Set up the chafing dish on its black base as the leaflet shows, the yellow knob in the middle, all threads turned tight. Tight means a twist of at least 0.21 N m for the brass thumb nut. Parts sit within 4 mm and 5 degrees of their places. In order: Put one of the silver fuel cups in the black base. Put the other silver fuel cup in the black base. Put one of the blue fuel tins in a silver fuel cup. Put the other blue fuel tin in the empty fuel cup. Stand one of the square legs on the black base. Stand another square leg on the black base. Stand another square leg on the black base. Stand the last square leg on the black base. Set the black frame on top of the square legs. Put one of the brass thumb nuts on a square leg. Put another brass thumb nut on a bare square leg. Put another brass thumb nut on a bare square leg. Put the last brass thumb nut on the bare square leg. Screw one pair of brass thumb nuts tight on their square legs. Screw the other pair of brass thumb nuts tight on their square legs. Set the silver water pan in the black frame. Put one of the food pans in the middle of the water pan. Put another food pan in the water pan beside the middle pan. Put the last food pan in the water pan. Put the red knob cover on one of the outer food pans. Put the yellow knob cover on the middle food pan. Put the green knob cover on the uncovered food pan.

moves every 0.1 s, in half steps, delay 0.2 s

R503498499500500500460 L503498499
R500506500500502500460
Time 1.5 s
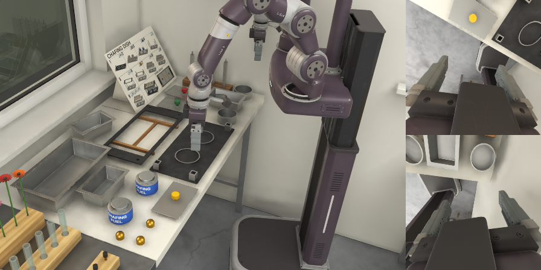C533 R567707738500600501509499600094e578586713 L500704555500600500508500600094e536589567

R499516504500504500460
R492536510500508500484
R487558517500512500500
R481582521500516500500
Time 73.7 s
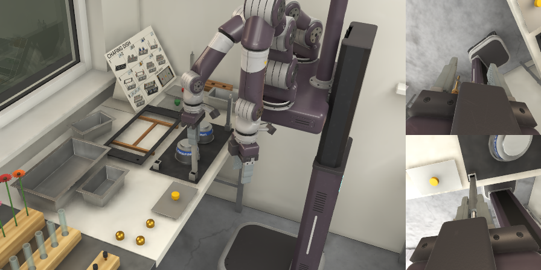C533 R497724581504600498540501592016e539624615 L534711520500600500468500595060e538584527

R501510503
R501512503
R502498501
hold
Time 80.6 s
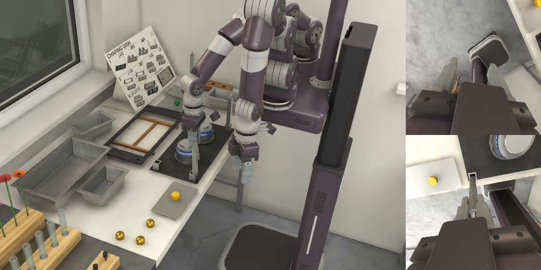C533 R497726580506600498540500592016e538626614 L534711520500600500468500595060e538584527

hold
R497504503
R497504503
R496504505
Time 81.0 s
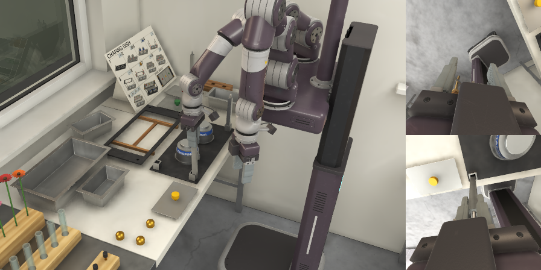C533 R497726581506600498540500592016e538626614 L534711520500600500468500595060e538584527

hold
R499506504
R500504504
R500504506
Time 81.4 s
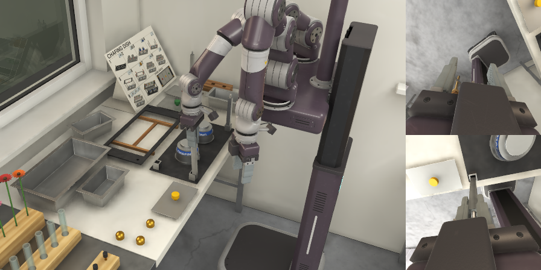C533 R496726581506600497540500592016e538626614 L534711520500600500468500595060e538584527

R502506507
hold
R502504507
R503506508
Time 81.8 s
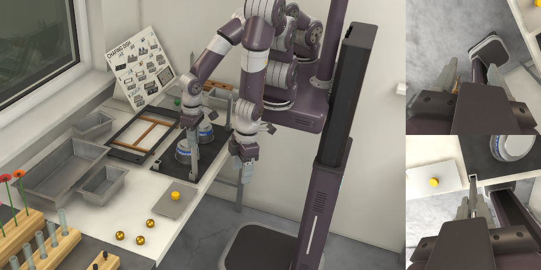C533 R496726581505600497540501592016e538626615 L534711520500600500468500595060e538584527

R505506508
R507504509
hold
R508506507
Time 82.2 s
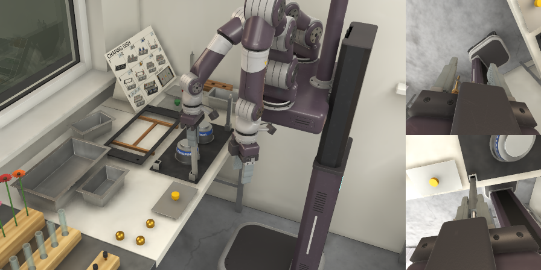C533 R497726582505600496540502592016e538625615 L534711520500600500468500595060e538584527

hold
R509506505
R511506506
R512506507
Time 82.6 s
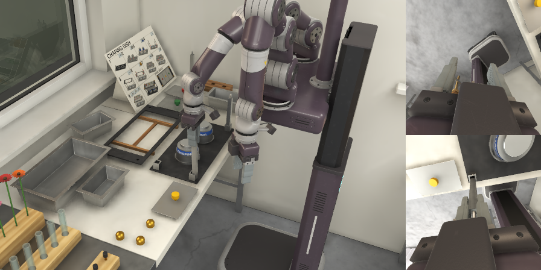C533 R497726582504600496540502592016e538624615 L534711520500600500468500595060e538584527

R511506504
R509506504
R509506504
R509506504
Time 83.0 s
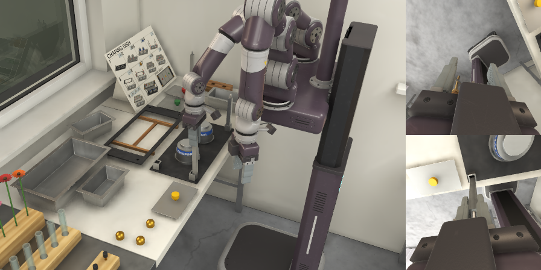C533 R498726582503600496540502592016e539624615 L534711520500600500468500595060e538584527

R508506501
hold
hold
R506504502
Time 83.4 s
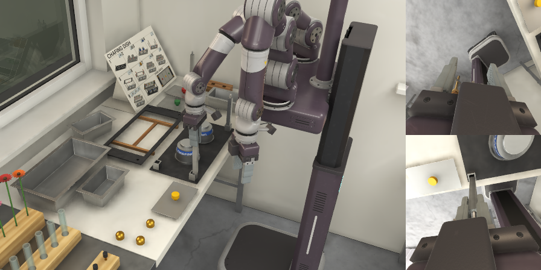C533 R498726582504600497540502592016e539624615 L534711520500600500468500595060e538584527

R506504500
R504506500
R503506499
R503504499
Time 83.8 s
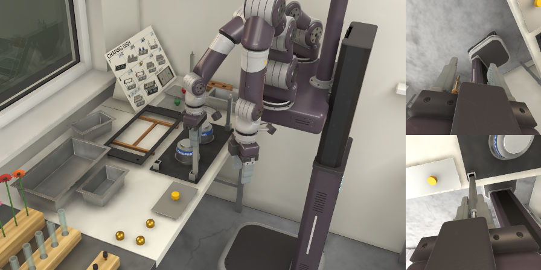C533 R498726581504600498540501592016e539624614 L534711520500600500468500595060e538584527

R503504499
R501506498
R501506498
R499506497
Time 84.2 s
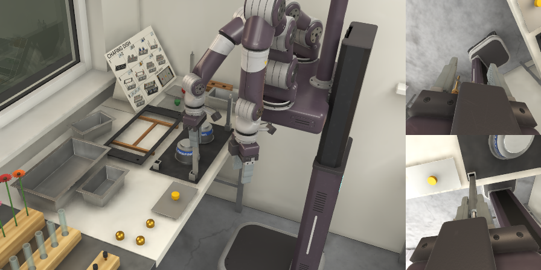C533 R498726581505600498540500592016e539625614 L534711520500600500468500595060e538584527

R499504497
R497504497
R496504499
R497504501
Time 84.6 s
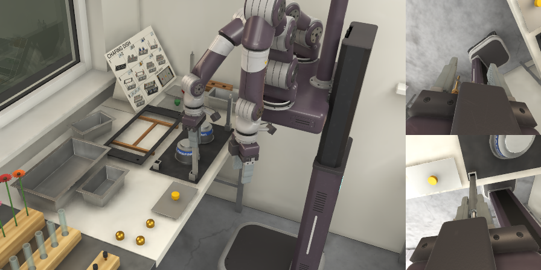C533 R498726580505600498540500592016e539626614 L534711520500600500468500595060e538584527

R497506503
R497504503
R495504502
R493506502
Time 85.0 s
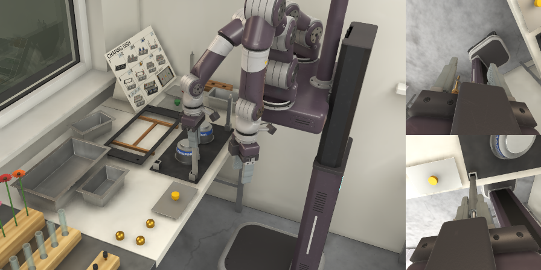C533 R498726580506600498540500592016e538626614 L534711520500600500468500595060e538584527

hold
R497504501
hold
R497504503
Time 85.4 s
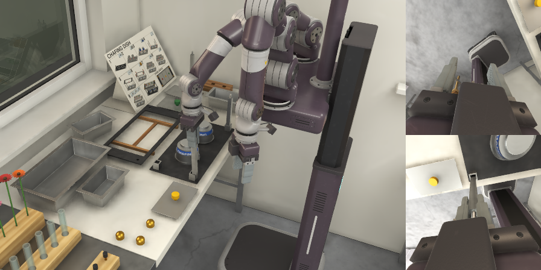C533 R497726580506600498540499592016e538627614 L534711520500600500468500595060e538584527

R496504505
hold
R500504504
R500504504
hold
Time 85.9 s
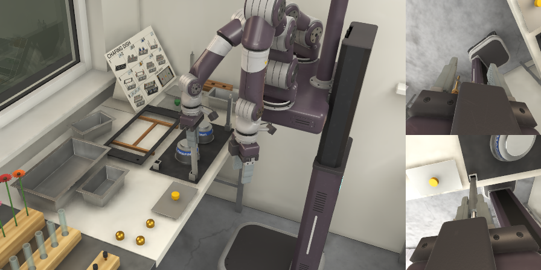C533 R496726581506600498540500592016e538626614 L534711520500600500468500595060e538584527

R500506506
R502506507
hold
R503504508
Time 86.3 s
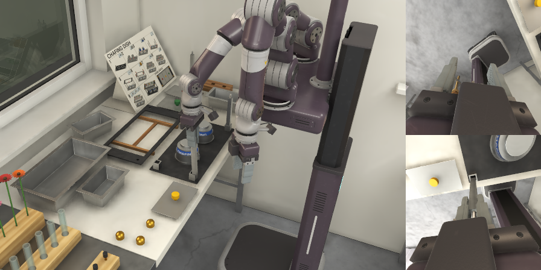C533 R496726581506600497540500592016e538626615 L534711520500600500468500595060e538584527

hold
R505506508
R505506508
R507506509
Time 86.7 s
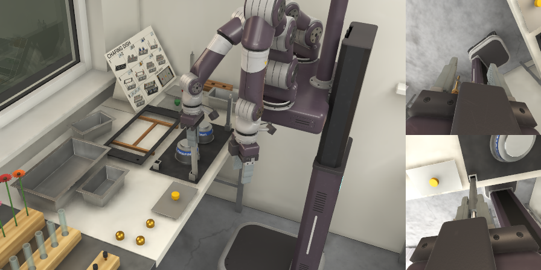C533 R496726582505600496540501592016e538625615 L534711520500600500468500595060e538584527

R508506507
R510506508
R510506508
R510506508
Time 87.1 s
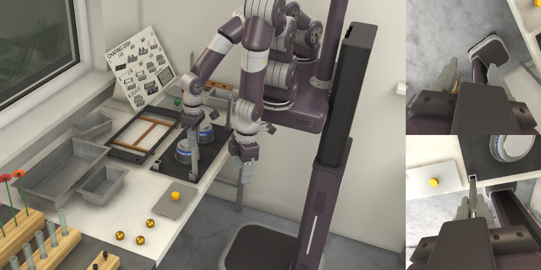C533 R497726582504600496540502592016e538624615 L534711520500600500468500595060e538584527

R511506506
R511506504
R510506502
R509506504
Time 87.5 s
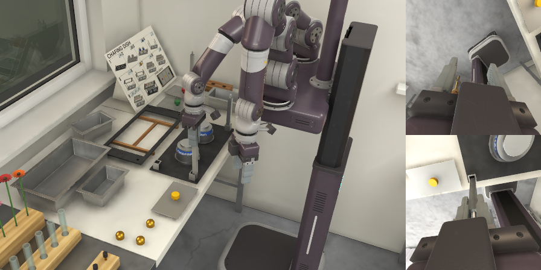C533 R498726582503600496540502592016e539624615 L534711520500600500468500595060e538584527

R509506504
R509504504
R508504501
R504506501
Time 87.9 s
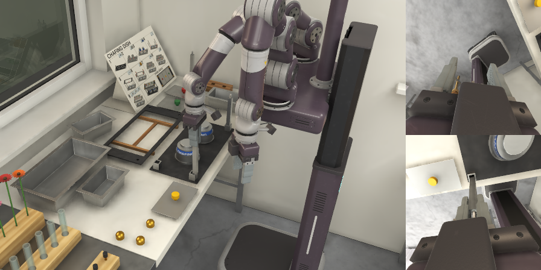C533 R498726582504600497540502592016e539624615 L534711520500600500468500595060e538584527

R504506501
R504506500
R503504499
hold
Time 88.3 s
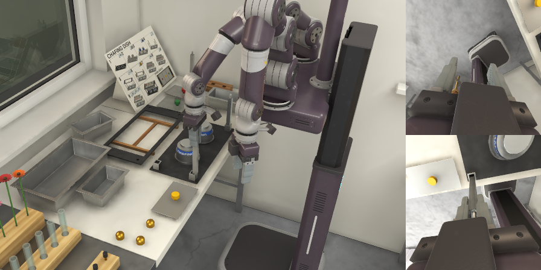C533 R498726581504600497540501592016e539624615 L534711520500600500468500595060e538584528

R500506500
R500506500
R498506499
R496506499
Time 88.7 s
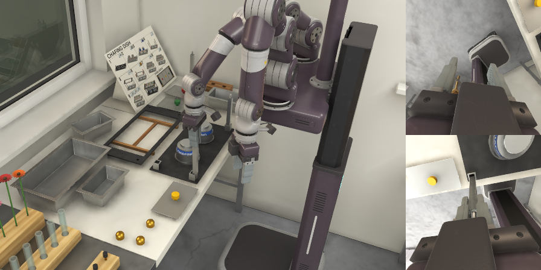C533 R498726581505600498540500592016e539625614 L534711520500600500468500595060e538584527

R496504500
R497504503
R500504506499502502500
R502506507499504502500
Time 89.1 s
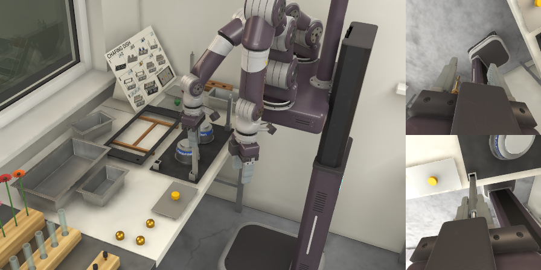C533 R497726581506600498540500592016e538626614 L534711520500600500468500595060e538584527

hold
R501504503499498502500
R501504503502492501500
R500506504
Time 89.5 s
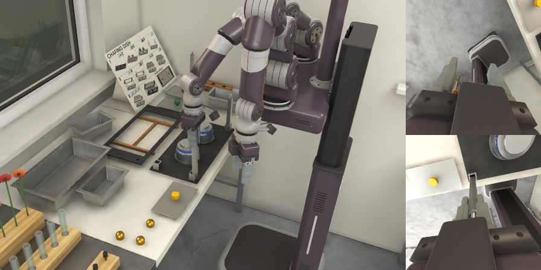C533 R497726581505600497541501591016e538625615 L534711520500600500468500595060e538584527

R502506505500502500500
R503504503499508502500
R503504503
R503504503502498501500
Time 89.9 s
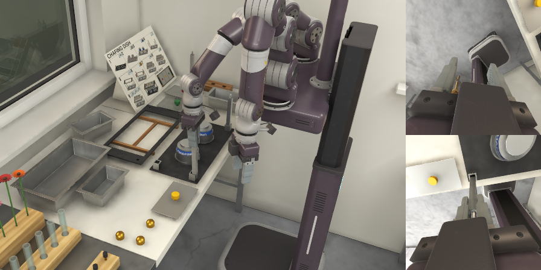C533 R497726581505600497540501592016e538625615 L534711520500600500468500595060e538584527

R503506503500494500500
R502506501500494500500
R501504503500500500500
R503504503500506500500
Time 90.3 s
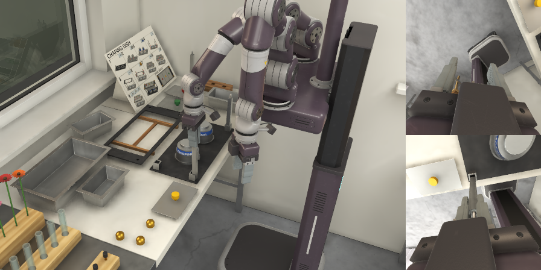C533 R497726581505600497539501592016e538625615 L534711520500600500468500595060e538584527

R504504501500506500500
R502506501
R500506500500496500500
R501504503500492500500
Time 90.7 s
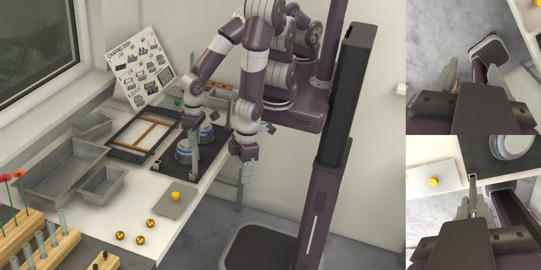C533 R497726581505600497541501591016e538625614 L534711520500600500468500595060e538584527

R501504503500496500500
R501504503500504500500
R500506504500508500500
R502504505
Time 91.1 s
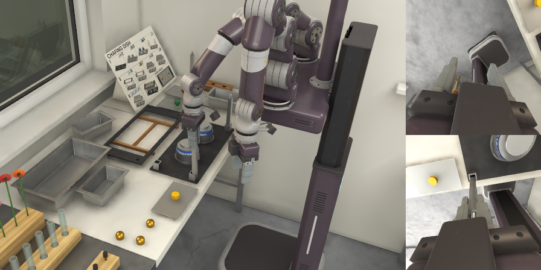C533 R497726581505600497539500592016e538625614 L534711520500600500468500595060e538584527

R502504505499498502500
R502504505499494502500
hold
hold
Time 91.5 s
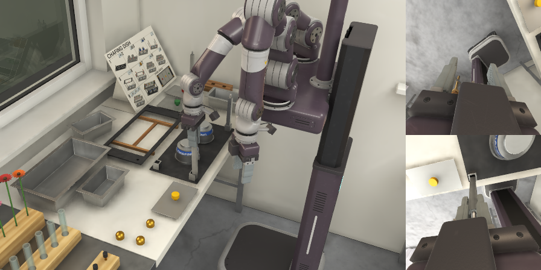C533 R497726581505600497540501592016e538625615 L534711520500600500468500595060e538584527

R501498503502502501500
R501492503
R501486503
R501484503
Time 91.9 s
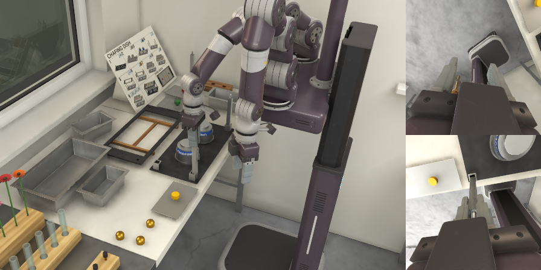C533 R497726581505600497540501592016e538625615 L534711520500600500468500595060e538584527

R503488503
hold
hold
hold
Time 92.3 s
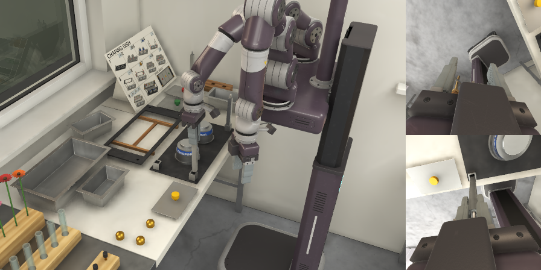C533 R497724582505600497540501592016e539623615 L534711520500600500468500595060e538584528

R500500500501500503500
R500502500503500508500
R501504498503500508500
R500506500502500505500
R501510503
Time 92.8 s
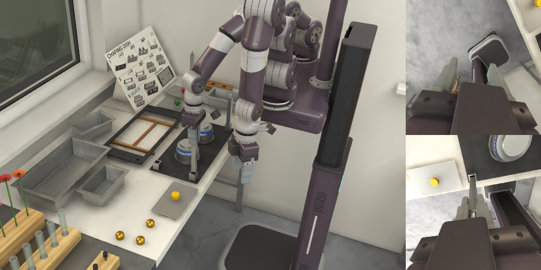C533 R497724581501600499540500592016e540623614 L534711520500600500468500595060e538584528

R501510503
R502508501
R502510501
R501514503
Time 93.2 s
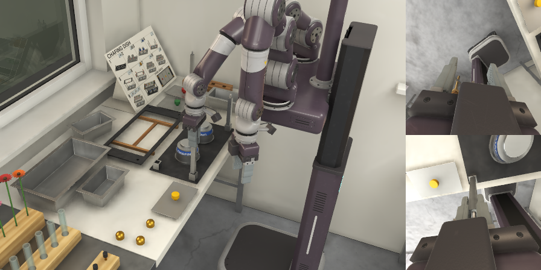C533 R497726581501600500540500592016e539624614 L534711520500600500468500595060e538584527

R501498503
hold
hold
hold
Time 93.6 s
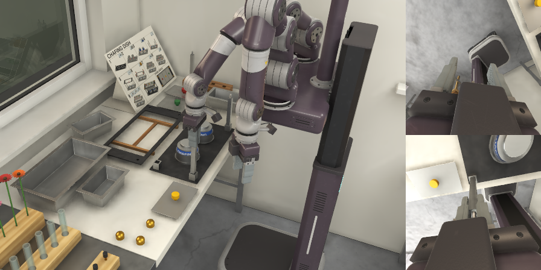C533 R497726581500600499540500592016e539624614 L534711520500600500468500595060e538584527

hold
hold
hold
R502502501
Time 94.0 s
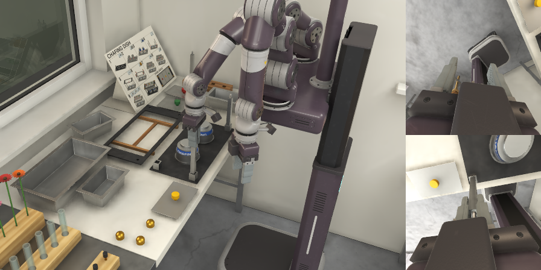C533 R497726581501600499540500592016e539624614 L534711520500600500468500595060e538584528

R502504501
R501506503
hold
hold
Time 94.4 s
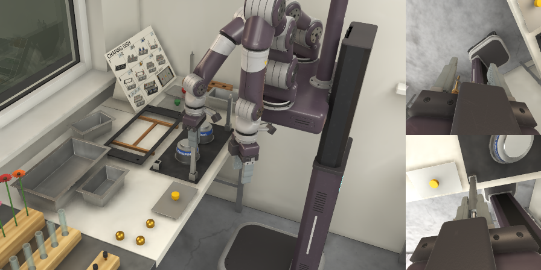C533 R497726581501600500540500592016e539624614 L534711520500600500468500595060e538584527

R502506501
hold
R503506503
R504506501
R500504500
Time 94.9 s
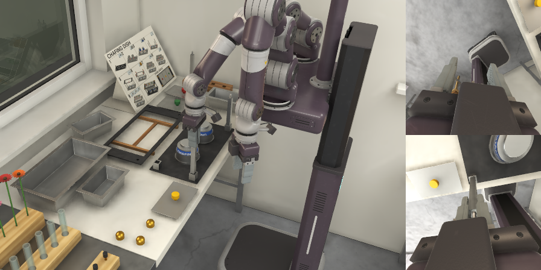C533 R497726581501600500540500592016e539624613 L534711520500600500468500595060e538584527

hold
R499506502
R500506504
R500504504
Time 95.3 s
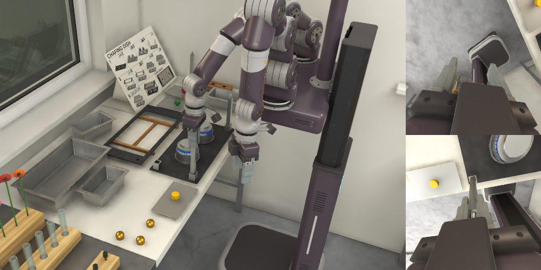C533 R497726581501600500540500592016e539625613 L534711520500600500468500595060e538584527

R500504504
R502504505
hold
R505506504
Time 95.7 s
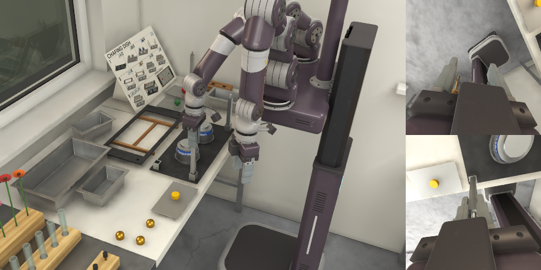C533 R497726581501600499540500592016e539624614 L534711520500600500468500595060e538584527

hold
R506504502
R506504500
R504504500
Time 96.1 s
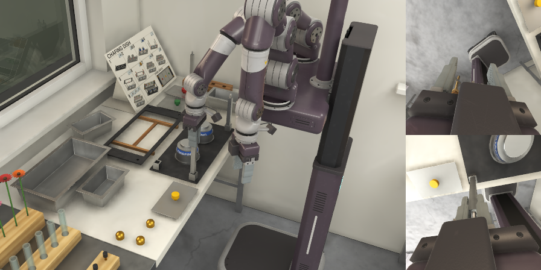C533 R497726581500600499540501592016e540624614 L534711520500600500468500595060e538584527

R503506499
R503504499
R501504498
hold
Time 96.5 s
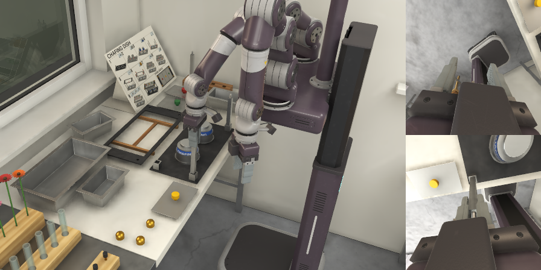C533 R497726581500600500540500592016e540624613 L534711520500600500468500595060e538584527

R499504497
R498506499
R497506501
R497504503
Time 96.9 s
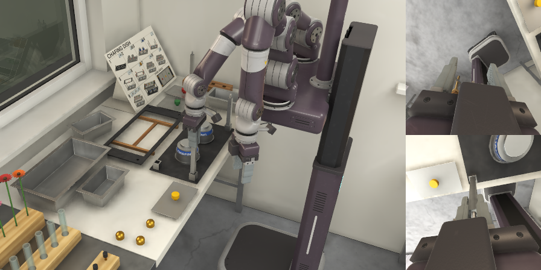C533 R497726581501600500540499592016e539625613 L534711520500600500468500595060e538584527

hold
R496504505
hold
R498504506
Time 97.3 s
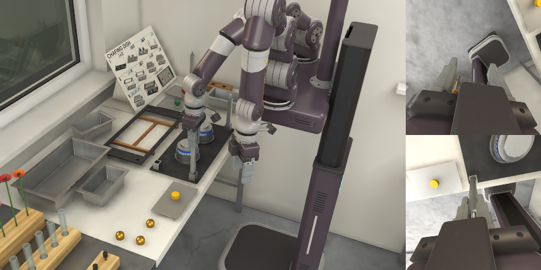C533 R497726581501600500540500592016e539625613 L534711520500600500468500595060e538584527

R500504506
R499504508
R502504507
R504504506
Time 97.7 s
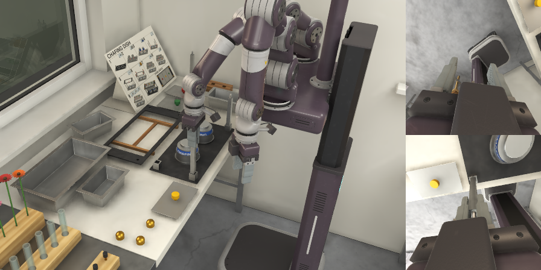C533 R496726581501600499540501592016e539625614 L534711520500600500468500595060e538584527

R507504505
R509504505
R509506505
hold
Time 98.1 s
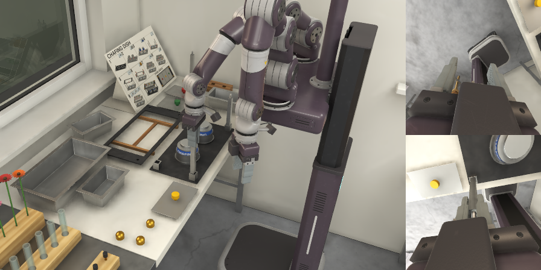C533 R497726582500600499540501592016e540624614 L534711520500600500468500595060e538584527

R509506505
R509504504
R510506502
hold
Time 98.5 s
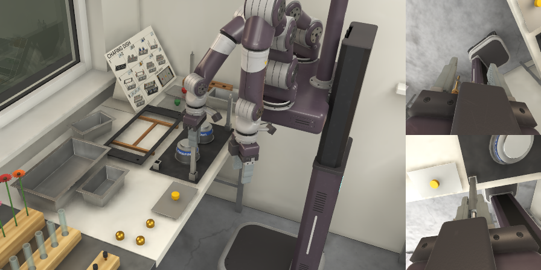C533 R497726582499600499540501592016e540623614 L534711520500600500468500595060e538584527

R503502503
R501500503501500498500
R501502503500500500500
R503504503499500502500
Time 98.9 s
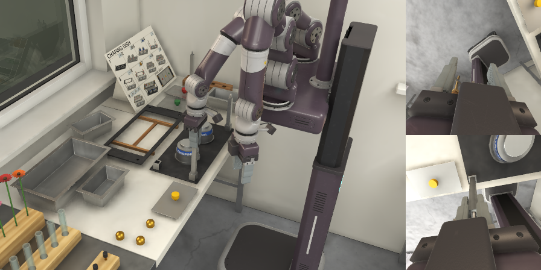C533 R498727581500600499540501592016e540624614 L534711520500600500468500595060e538584528

R501506503
R500506500499500502500
R500508500
R500506500497500501500
